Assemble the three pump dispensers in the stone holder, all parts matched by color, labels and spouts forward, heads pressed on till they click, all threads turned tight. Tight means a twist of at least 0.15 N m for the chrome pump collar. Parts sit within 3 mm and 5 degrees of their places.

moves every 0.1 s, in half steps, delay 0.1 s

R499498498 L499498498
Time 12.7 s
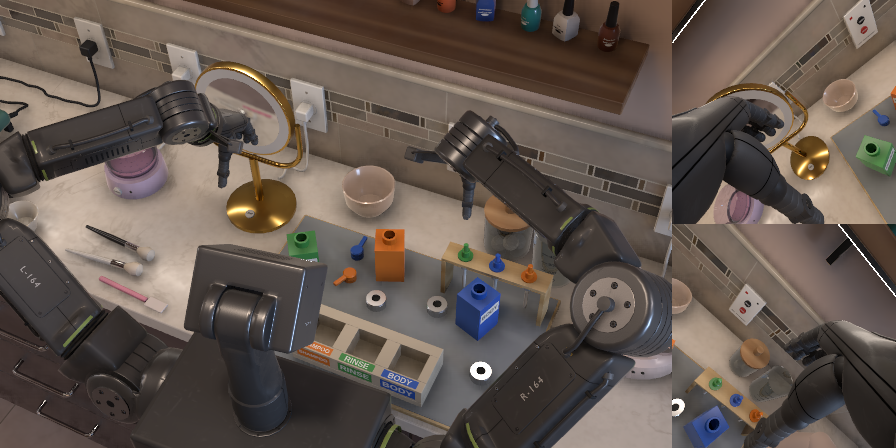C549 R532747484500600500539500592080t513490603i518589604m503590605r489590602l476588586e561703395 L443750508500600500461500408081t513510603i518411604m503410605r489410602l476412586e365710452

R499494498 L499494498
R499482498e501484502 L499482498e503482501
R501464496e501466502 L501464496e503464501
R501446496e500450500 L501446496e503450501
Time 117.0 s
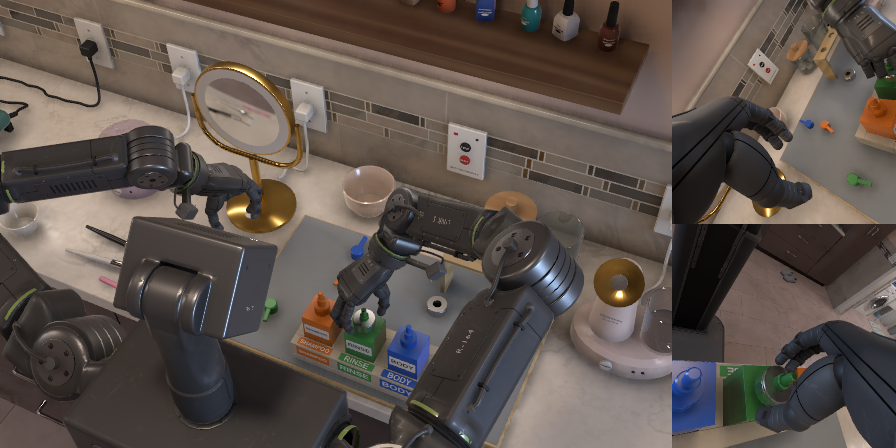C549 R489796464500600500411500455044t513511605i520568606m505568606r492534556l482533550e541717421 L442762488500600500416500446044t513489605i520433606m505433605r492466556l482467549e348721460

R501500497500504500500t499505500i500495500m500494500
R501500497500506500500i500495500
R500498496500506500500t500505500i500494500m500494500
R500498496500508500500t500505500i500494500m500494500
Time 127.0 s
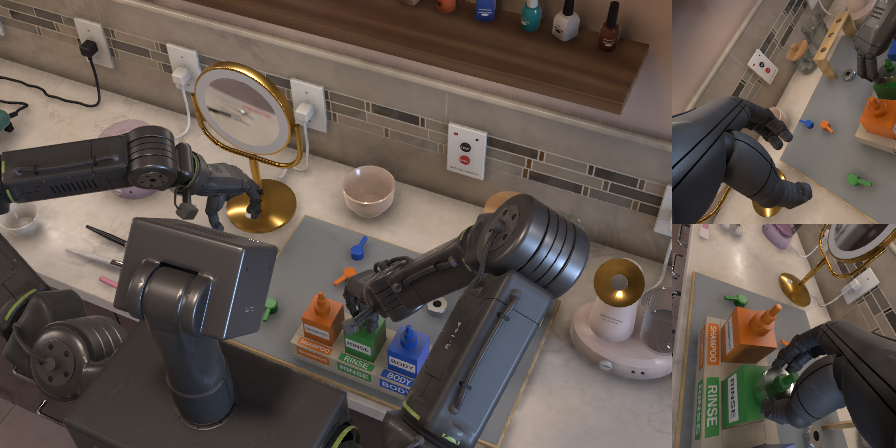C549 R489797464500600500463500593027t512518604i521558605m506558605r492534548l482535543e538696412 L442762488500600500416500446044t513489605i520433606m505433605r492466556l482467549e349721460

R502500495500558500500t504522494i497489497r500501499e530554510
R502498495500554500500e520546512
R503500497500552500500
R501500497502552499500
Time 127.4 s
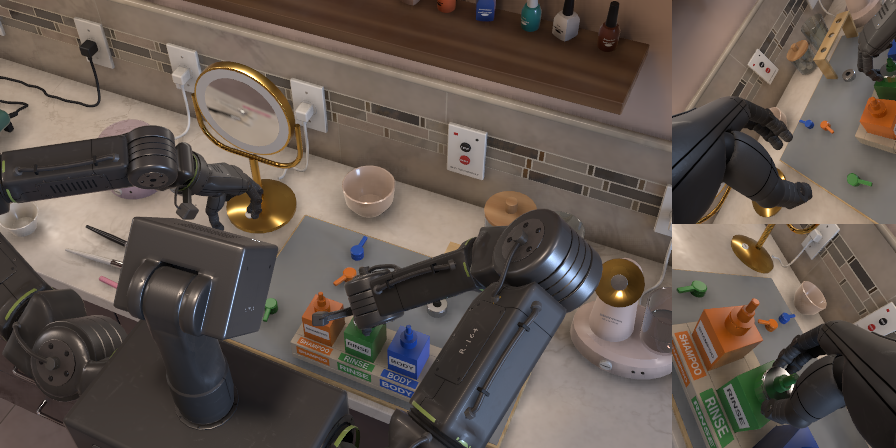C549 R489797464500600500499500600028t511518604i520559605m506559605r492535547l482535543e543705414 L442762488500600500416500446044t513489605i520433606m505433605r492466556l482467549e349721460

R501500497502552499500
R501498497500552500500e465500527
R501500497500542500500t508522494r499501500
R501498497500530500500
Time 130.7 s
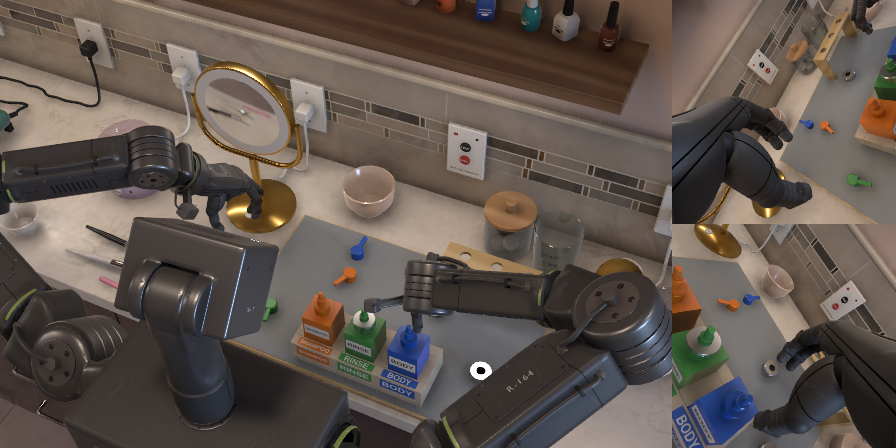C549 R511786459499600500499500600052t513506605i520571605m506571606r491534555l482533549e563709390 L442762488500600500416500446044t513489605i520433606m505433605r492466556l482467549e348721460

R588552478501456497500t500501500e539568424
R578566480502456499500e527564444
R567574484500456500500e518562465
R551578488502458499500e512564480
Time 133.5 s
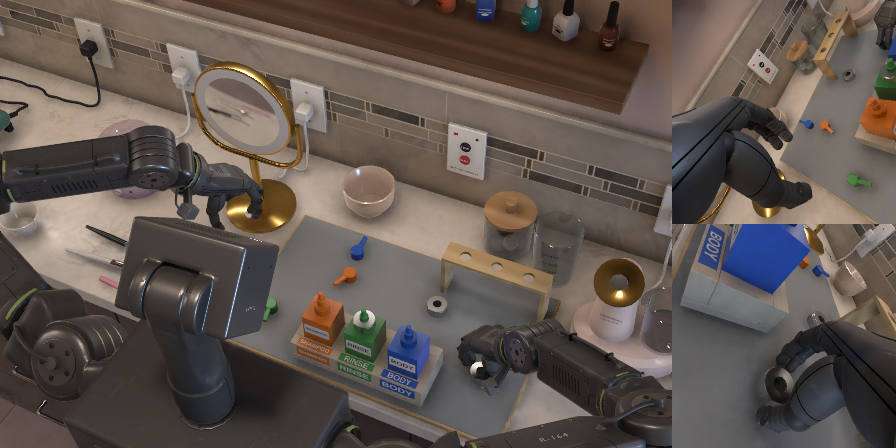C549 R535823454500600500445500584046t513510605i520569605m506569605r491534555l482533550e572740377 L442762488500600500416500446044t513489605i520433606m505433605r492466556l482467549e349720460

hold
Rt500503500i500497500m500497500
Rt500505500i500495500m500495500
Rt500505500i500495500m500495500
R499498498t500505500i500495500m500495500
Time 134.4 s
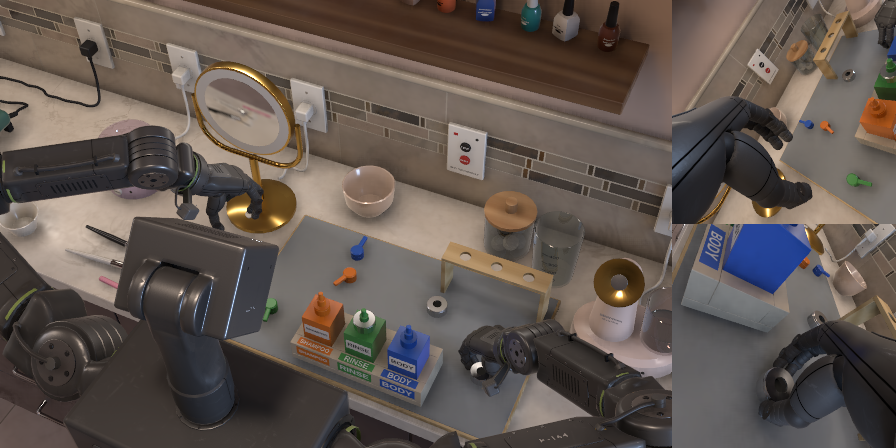C549 R535823454500600500445500584031t513516605i520560605m506561605r491534555l482533550e572740377 L442762488500600500416500446044t513489605i520433606m505433605r492466556l482467549e349720460

Rt500504499i500499499m500499499
Rt500510498i499498499m500496498r500500499l500500499
Rt501517497i499495499m500493498r500500497l501500498
Rt501516497i499493499
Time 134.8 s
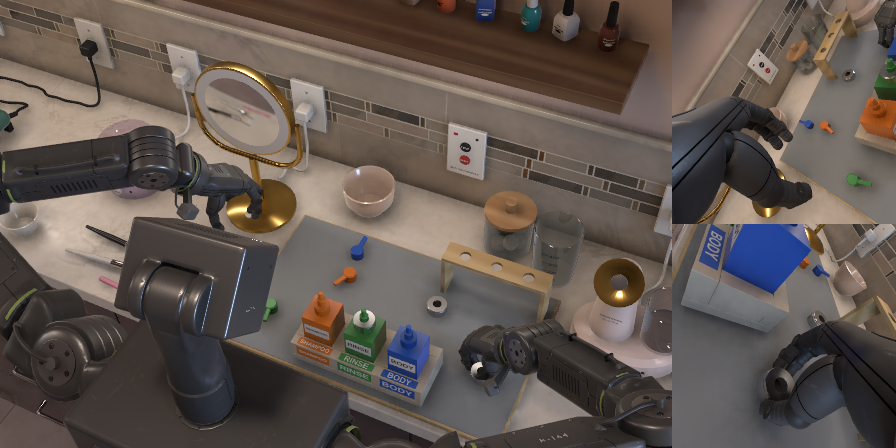C549 R535823454500600500445500584030t513517604i520559605m505560605r491534555l482533549e572740377 L442762488500600500416500446044t513489605i520433606m505433605r492466556l482467549e349720460

R499496498m500492498l501500498
R499484498500496500500i499492498r500500498l500500498
R499468498500492500500r500500498
R497454499500480500500r500500498l500500498
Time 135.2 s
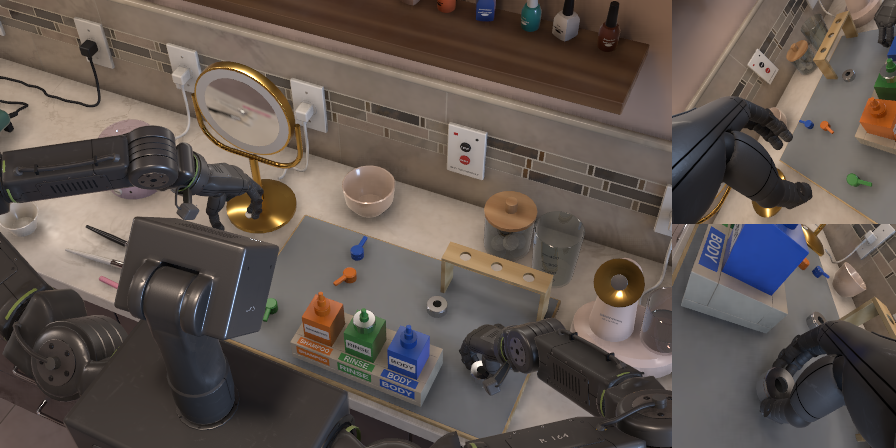C549 R535821454500600500444500583028t513518605i520559605m506560605r492534552l482533547e572740376 L442762488500600500416500446044t513489605i520433606m505433605r492466556l482467549e349720460

R497444499500470500500
R493438498500462500500r500500498l501501498e501488497
R491434499500458500500e500486504
R487432499500454500500e498486512
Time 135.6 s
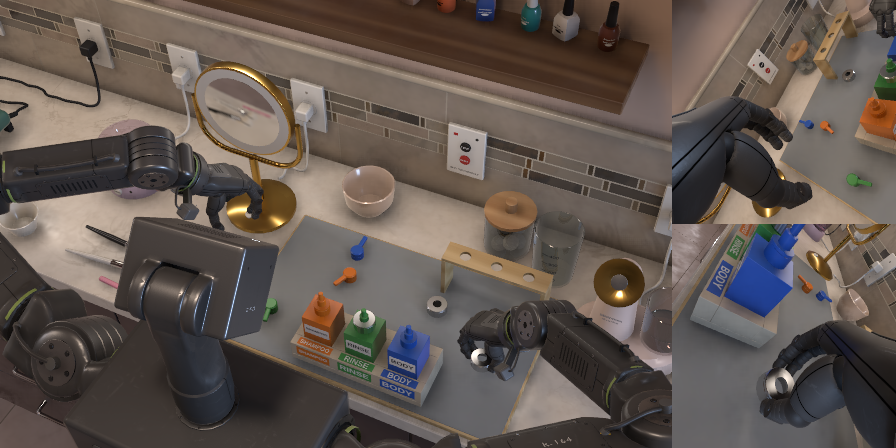C549 R534812454500600500430500571028t513518605i520559605m506560605r492534550l482534545e573738375 L442762488500600500416500446044t513489605i520433606m505433605r492466556l482467549e349720460

R485434500501454502500t502515496r500501498l500501499e498488516
R480436497501454502500
R478436498500454500500
R471438498500454500500
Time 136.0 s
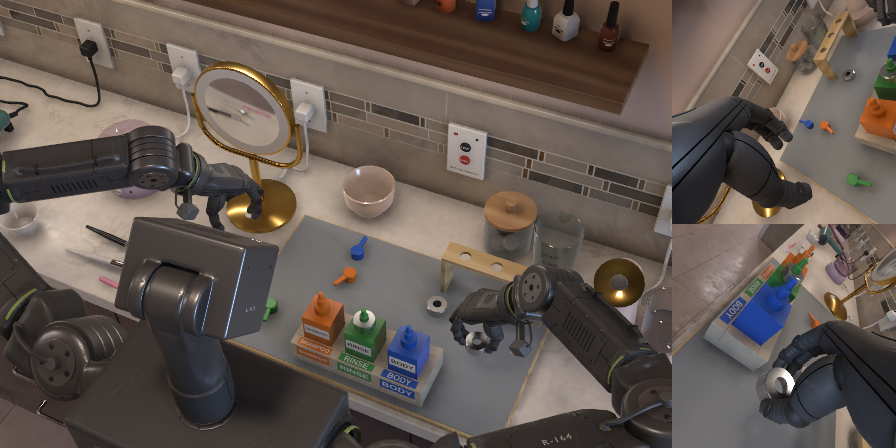C549 R531800454500600500413500549028t513518604i520559605m506560605r492534548l482535544e572735376 L442762488500600500416500446044t513489605i520433606m505433605r492466556l482467549e349720460

R468440500500456500500
R461446498500456500500
R454450499500456500500
R451456500498454501500e482482552
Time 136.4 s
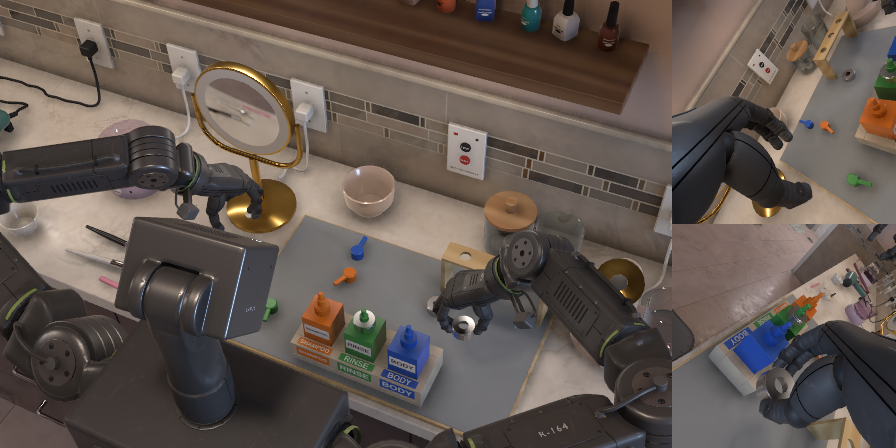C549 R525790454500600501403500523028t513518604i520559605m506560605r492535548l482535543e571733381 L442762488500600500416500446044t513489605i520433606m505433605r492466556l482467549e349720460

R446460500498454501500
R442468499500454500500
R437478499500456500500
R440488500500458500500
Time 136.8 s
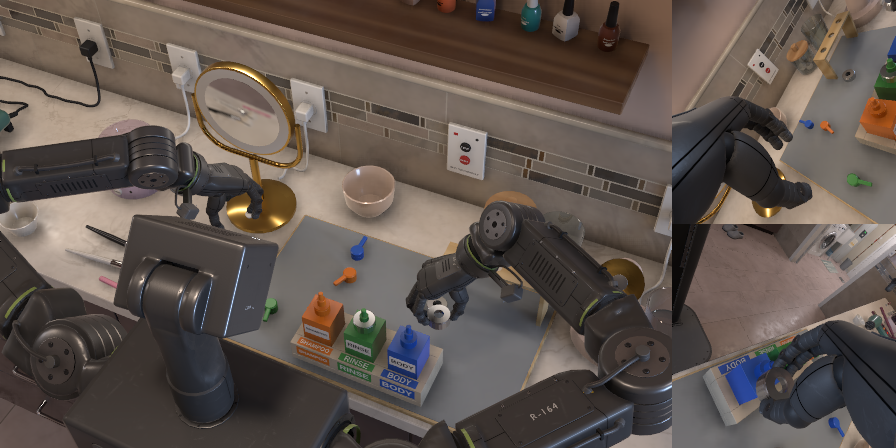C549 R516783455500600500400500495028t513518604i520559605m506560605r492535548l482535543e568730390 L442762488500600500416500446044t513489605i520433606m505433605r492466556l482467549e348720460

R446498500500464500500
R461510498500472500500
R475518497500480500500e483504528
R490516497
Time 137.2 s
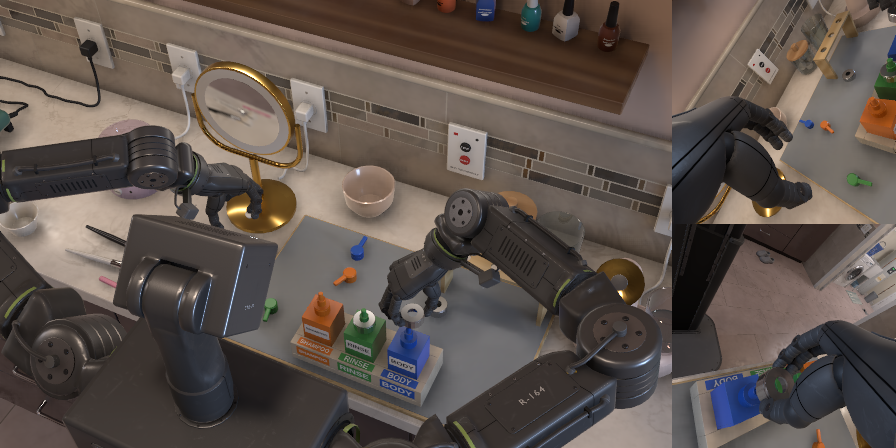C549 R507783455500600500403500474028t513518604i520559605m506560605r492535548l482535543e564730399 L442762488500600500416500446044t513489605i520433606m505433605r492466556l482467549e348720460

hold
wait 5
R501500497
hold
hold
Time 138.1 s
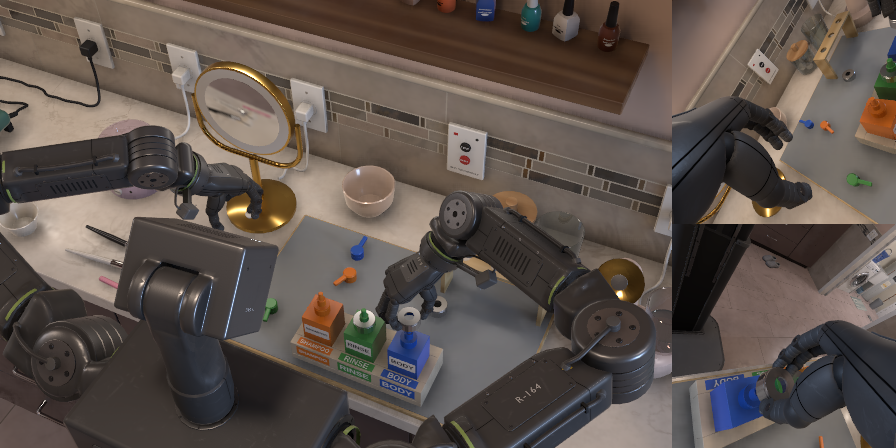C549 R506785455500600500404500471028t513518604i520559605m506560605r492535548l482535543e562731400 L442762488500600500416500446044t513489605i520433606m505433605r492466556l482467549e348721460

R500500496t500515497r500501499l500500499
R500500494
R498502494
R499504496
R499508496
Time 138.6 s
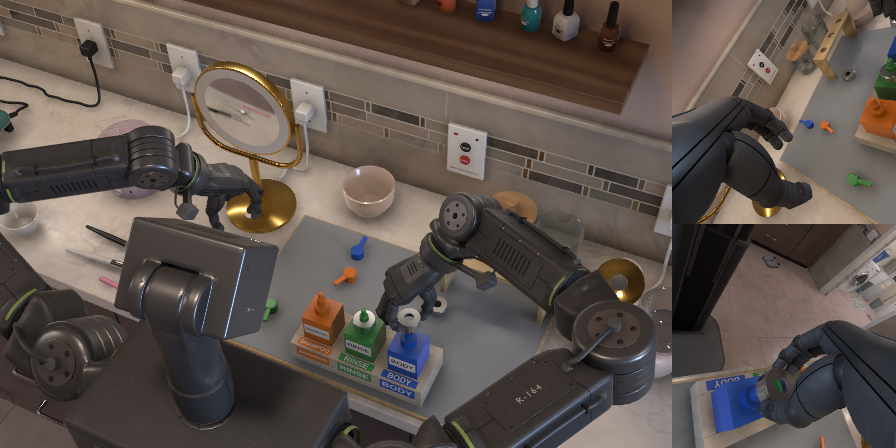C549 R506785455500600500404500471028t513518605i520559605m506560605r492535547l482535543e563731400 L442762488500600500416500446044t513489605i520433606m505433605r492466556l482467549e348721460

R501510497
R501512497
R501512497
R499512498
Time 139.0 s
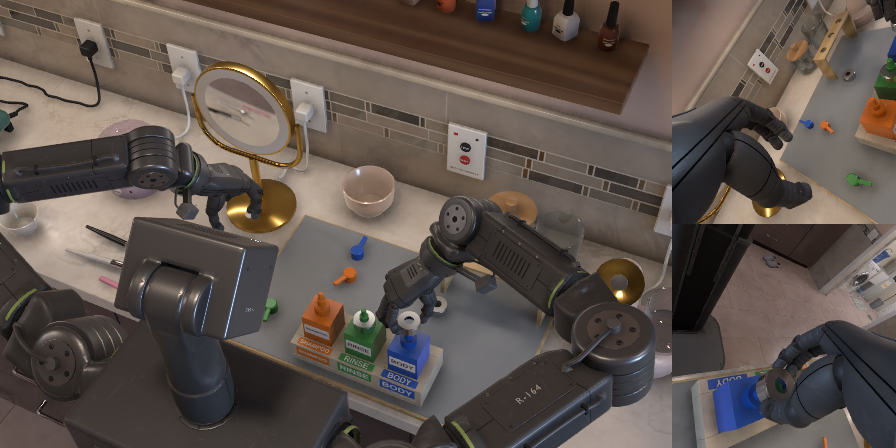C549 R506788455500600500404500471028t513518605i520559605m506560605r492535547l482535543e563732400 L442762488500600500416500446044t513489605i520433606m505433605r492466556l482467549e348721460

R499512498
R499512498
R501514497
R500514496
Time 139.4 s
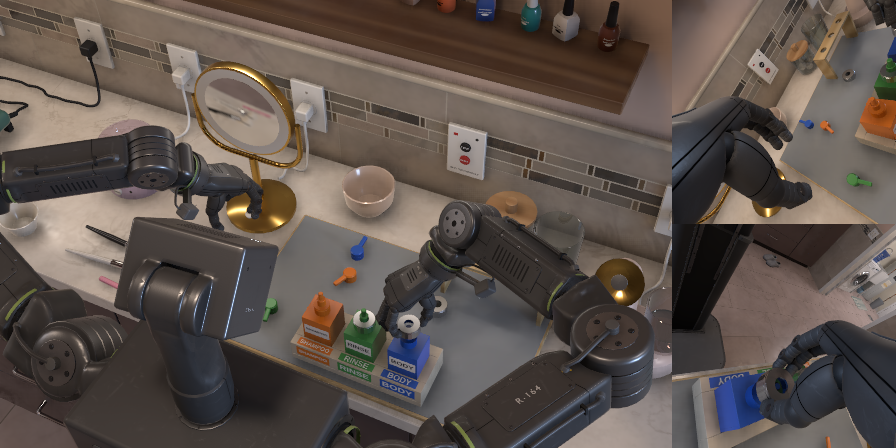C549 R506790455500600500404500471028t513518605i520559605m506560605r492535547l482535543e562733401 L442762488500600500416500446044t513489605i520433606m505433605r492466556l482467549e348721460

R500512496
R499512498
R499512498
R499512498
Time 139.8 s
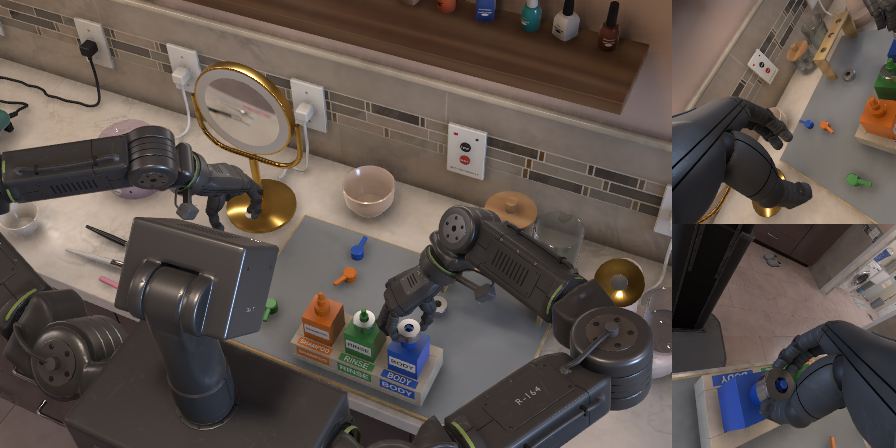C549 R506792455500600500404500471028t513518605i520559605m506560605r492535547l482535543e562734401 L442762488500600500416500446044t513489605i520433606m505433605r492466556l482467549e348721460

R501512497
R501512497t502515496m499492497r500501500
R501512497
R499512498
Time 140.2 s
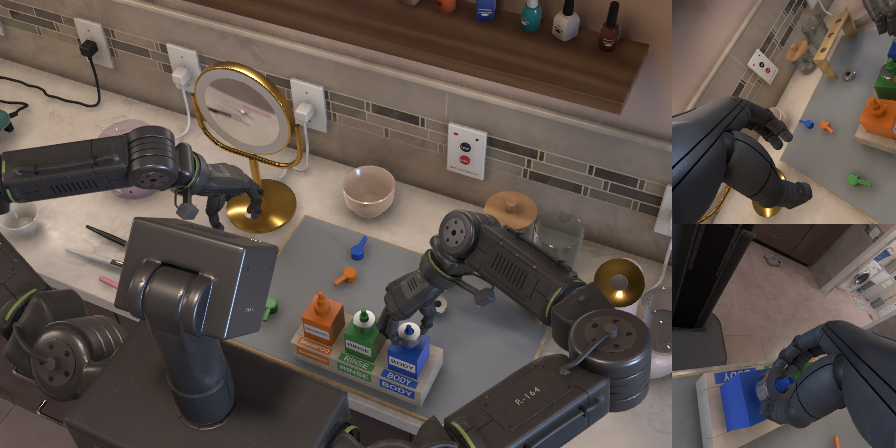C549 R506795455500600500404500471028t513518604i520559605m505559605r492536547l482535543e562736401 L442762488500600500416500446044t513489605i520433606m505433605r492466556l482467549e348721460

R499514498
R499510496
R501498497
hold
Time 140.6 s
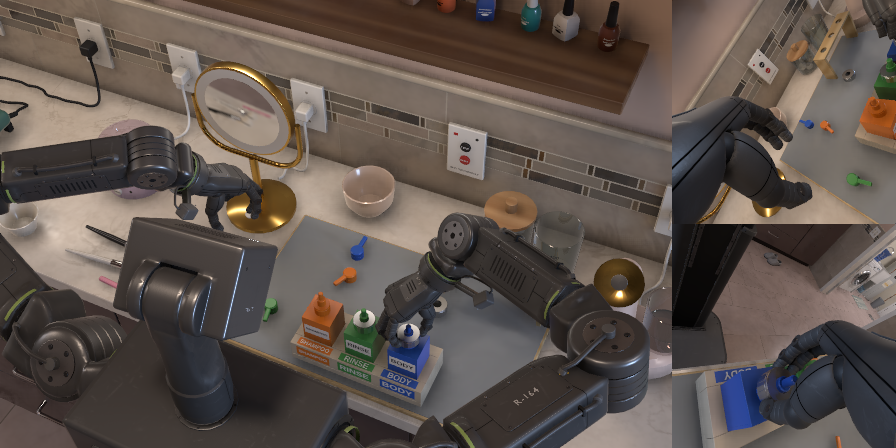C549 R506796455500600500404500471028t513518604i520558605m505559604r492536547l482535543e562737401 L442762488500600500416500446044t513489605i520433606m505433605r492466556l482467549e348721460

hold
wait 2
R500500496
R500500496500506500500t501518496m500492498
R500500496500542500500t501521494i499491498m500491497
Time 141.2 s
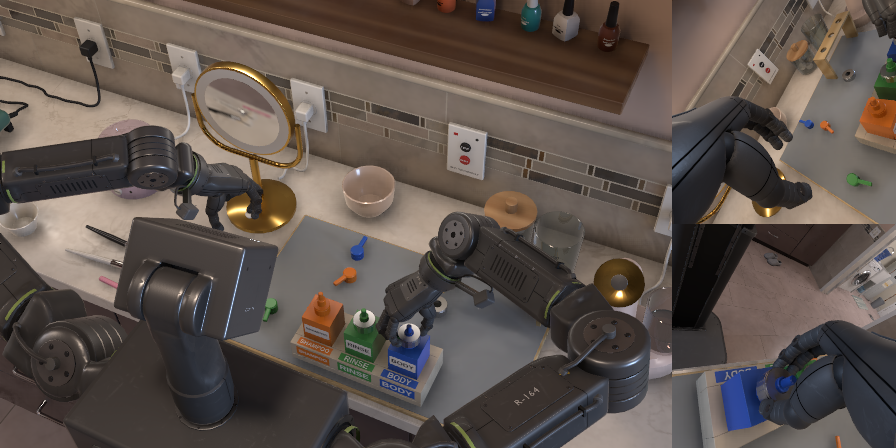C549 R506796455500600500404500471028t513518604i520558605m505559604r492536547l482535543e562737401 L442762488500600500416500446044t513489605i520433606m505433605r492466556l482467549e348721460

R501500497500584500500m500490497e532488444
R501500497502614499500
R501500497503624501500e531456432
R501500497503620501500
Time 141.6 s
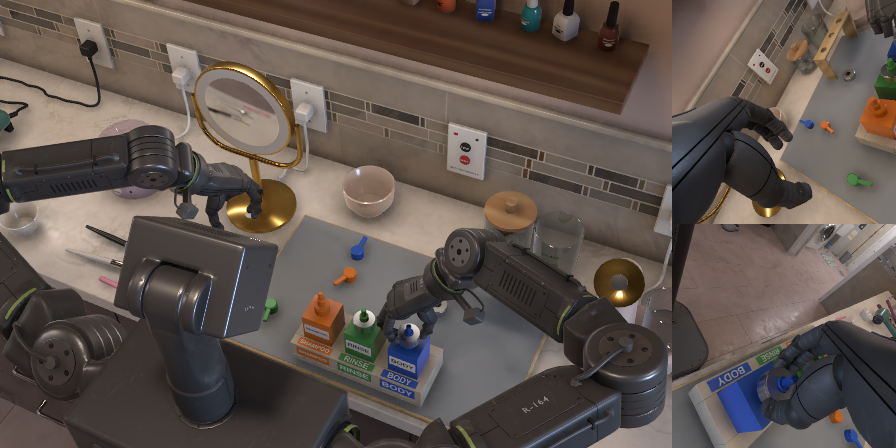C549 R506796455501600500401501511028t512519604i520558605m505560605r492536547l482535543e566735394 L442762488500600500416500446044t513489605i520433606m505433605r492466556l482467549e348720460

R500500496501614502500e510454466
R500502496501610502500e511494472
R499502496501614502500
R502502499503620501500t504520495m500489497
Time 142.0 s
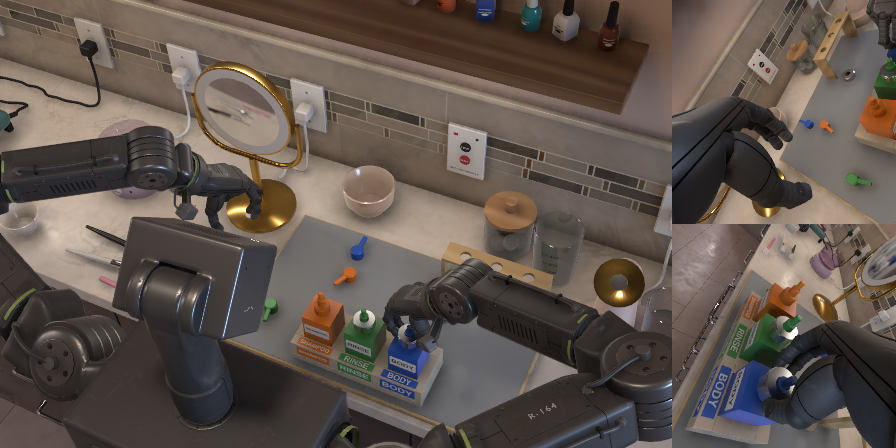C549 R506796455501600499432502573027t512519604i520559605m505560605r492536547l482535543e569728386 L442762488500600500416500446044t513489605i520433606m505433605r492466556l482467549e349720460

R503500501504626500500
R503500501504628500500e474530564
R502500499502630499500e454486596
R497502499500628500500e417410627
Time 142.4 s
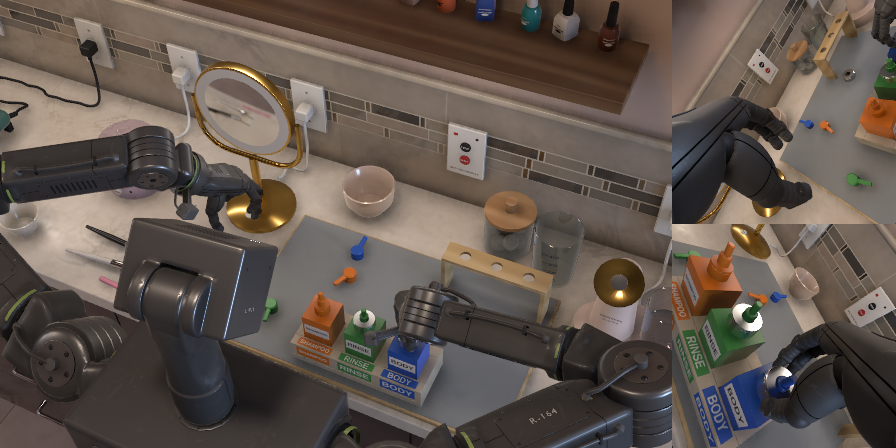C549 R506796455500600499499501600028t513519604i520559605m505560605r492536547l482535543e568735390 L442762488500600500416500446044t513489605i520433606m505433605r492466556l482467549e349721460

R499502498499628498500e378352636
R506500498502606495500e375358609
R507498497502566493500
hold
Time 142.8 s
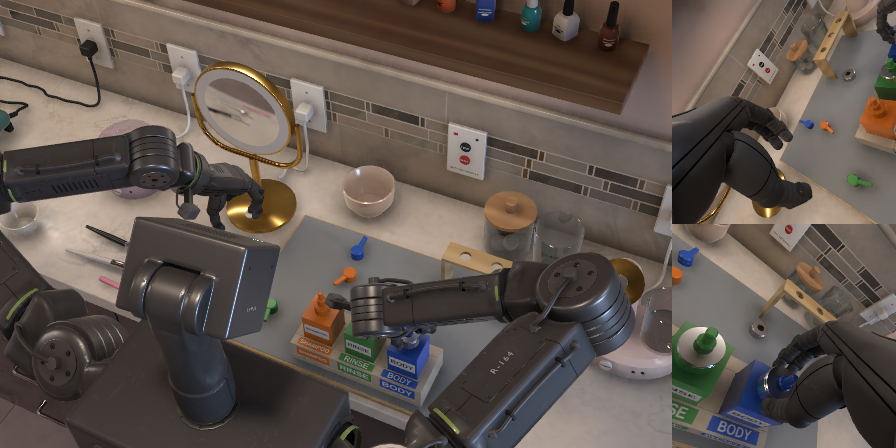C549 R506796455498600500567501574027t513519604i520559605m505560605r492536547l482535543e551716411 L442762488500600500416500446044t513489605i520433606m505433605r492466556l482467549e349721460

hold
hold
hold
hold
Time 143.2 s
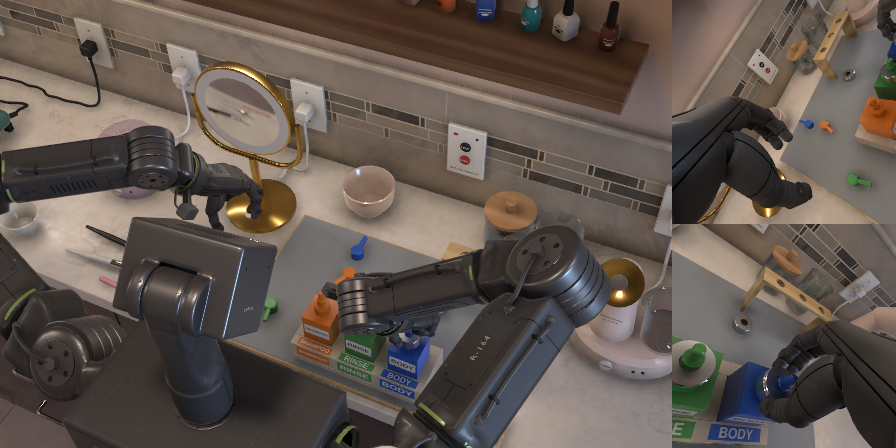C549 R506796455500600500576500566028t514519604i520559605m505559605r492536547l482535543e547712414 L442762488500600500416500446044t513489605i520433606m505433605r492466556l482467549e349720460

R499500498500498500500t501518495m500490497e494490500
R501502497500496500500t500508498i499496499m500496498e492484501
R501500497500492500500t500499500i500501500m500501500e489480500
R501500497500484500500t500499500e490472495
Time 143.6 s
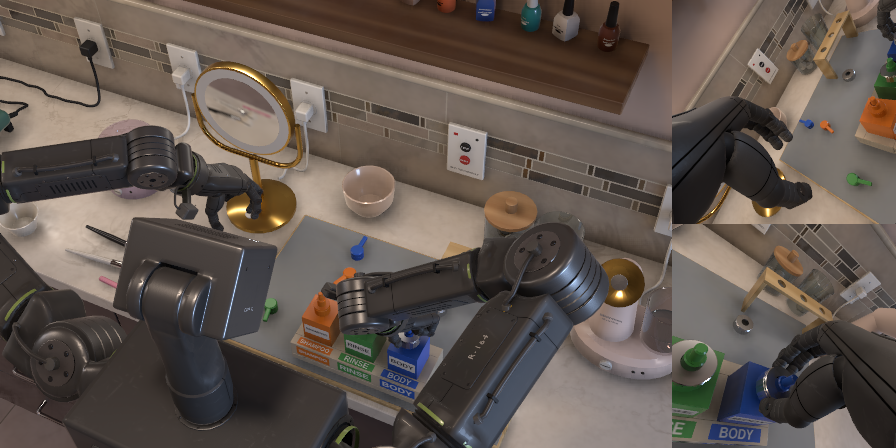C549 R506796455500600500575500566028t514518604i520559605m505559605r492536547l482535543e546710414 L442762488500600500416500446044t513489605i520433606m505433605r492466556l482467549e349721460

R501500497500452500500t500499500i500502500m500502500e506470478
R501500497500414500500t500499500i500502500m500502500e544486448
R500500496500388500500t500497500i500504500m500504500e588528418
R502500493501378502500t499494500i500506500m500506500r500498502l500499501e609566395
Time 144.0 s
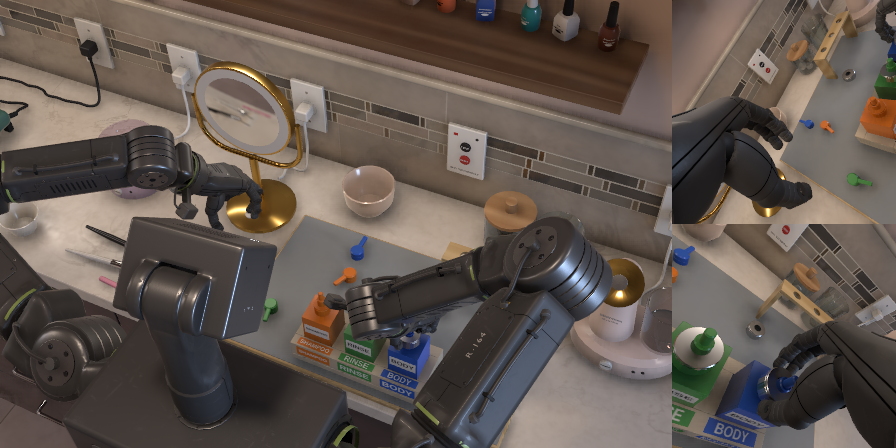C549 R506796456500600500556500583033t514516604i520561605m505562605r492536547l482535543e547706411 L442762488500600500416500446044t513489605i520433606m505433605r492466556l482467549e349720460

R504498494501376502500t499495500r500497503l500499504e604580388
R505498496501376502500t499497500r500500504e576568403
R501498497503388501500r500500503l500499505e546540432
R499498498503402503500t499500500r500500502
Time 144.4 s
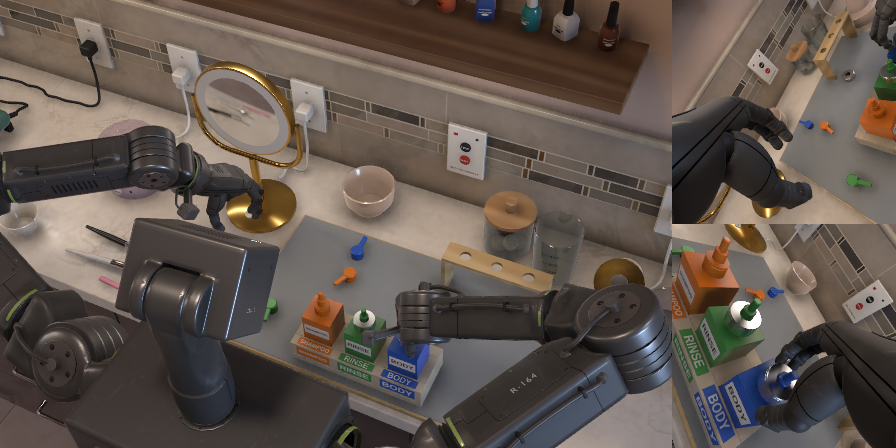C549 R506797455501600498484502599043t513511604i520567605m505567605r492534550l482534546e564717393 L442762488500600500416500446044t513489605i520433606m505433605r492466556l482467549e348721460

R498496501503412503500r500500502l501499503e486458503
R501496504503422501500r500500502e492484507
R502494506503428501500e512542497
R501498502503428501500r500500502
